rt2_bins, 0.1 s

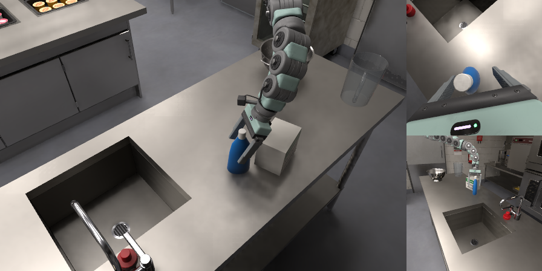R 681 382 1024, 37 -19 -91, -44 -90 1, 100. Base. Camera 1212 884 1822, -43 -55 -72, -79 61 0

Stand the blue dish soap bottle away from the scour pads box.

0 128 128 128 128 128 128 24 128 128 128
